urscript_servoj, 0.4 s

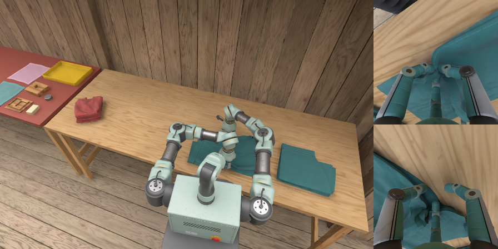R joints 98 8 -111 57 -103 91 -99, 633 -64 21, 5 -1 -100, 47 -88 3, 41, tips 0 -28 146, 25 14 147, -24 14 147. L joints 87 3 -87 102 -130 114 145, 401 -71 28, -1 0 -100, 9 100 0, 5, tips 0 12 143, 7 -3 142, -10 -5 143. Torso joints 243. Base. Camera -390 -35 1226, 66 16 -74, 20 -98 -3
servoj([1.7062, 0.1353, -1.9286, 0.9907, -1.7903, 1.5906, -1.7199]) # right
rq_move(182) # right
set_thumb([0.000, -0.028, 0.146]) # right
set_index([0.025, 0.014, 0.147]) # right
set_middle([-0.024, 0.014, 0.147]) # right
servoj([1.5199, 0.0590, -1.5175, 1.7734, -2.2693, 1.9951, 2.5292]) # left
rq_move(247) # left
set_thumb([0.000, 0.012, 0.143]) # left
set_index([0.007, -0.003, 0.142]) # left
set_middle([-0.010, -0.005, 0.143]) # left
set_torso([0.243])
set_base([0.000, 0.000, 0.0000])

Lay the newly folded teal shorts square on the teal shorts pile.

servoj([1.7089, 0.1562, -1.9301, 1.0082, -1.7909, 1.5870, -1.7222]) # right
rq_move(166) # right
set_thumb([0.000, -0.033, 0.146]) # right
set_index([0.028, 0.017, 0.147]) # right
set_middle([-0.028, 0.017, 0.147]) # right
rq_move(228) # left
set_thumb([0.000, -0.009, 0.130]) # left
set_index([-0.016, 0.009, 0.123]) # left
set_middle([0.017, 0.010, 0.122]) # left
set_base([0.000, 0.000, -0.0003])
